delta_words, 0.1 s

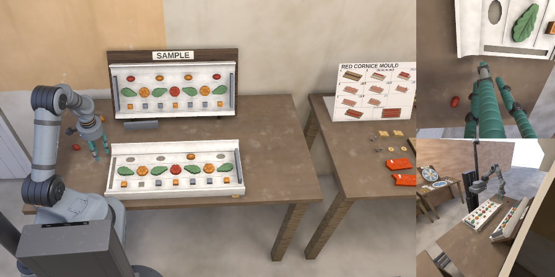R -471 1236 951, 1 100 -1, 78 -1 -63, 46. Base. Camera 1314, 1 76 64, 100 -2 0

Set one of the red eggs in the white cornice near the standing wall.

R left 46 down 1 away 27 tipaway 1 cw 3 B500500500
